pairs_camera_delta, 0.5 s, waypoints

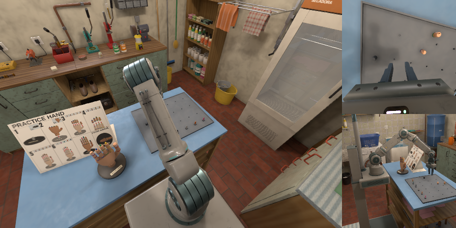R -105 -42 951, 0 68 74, 67 -55 50, 32. Base. Camera 777, 0 -68 -74

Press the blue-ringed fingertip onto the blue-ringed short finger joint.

position x=+52 y=-33 z=+80 rotation rx=+0.4 ry=+11.0 rz=+11.8 | base forward=+0 left=+0 turn_left=+0.0
